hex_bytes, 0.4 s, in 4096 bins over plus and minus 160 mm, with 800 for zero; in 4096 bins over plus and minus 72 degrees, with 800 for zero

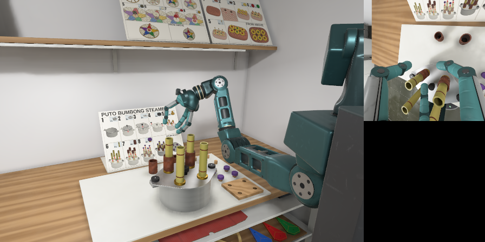R -24 301 952, -49 87 -5, 87 49 9, 61, tips 0 -39 153, 33 19 152, -33 19 152. Base. Camera 573, 1 28 96, 100 -2 0

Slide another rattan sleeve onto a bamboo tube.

A337E3BE284A822843960800800800800800800800800800800800800
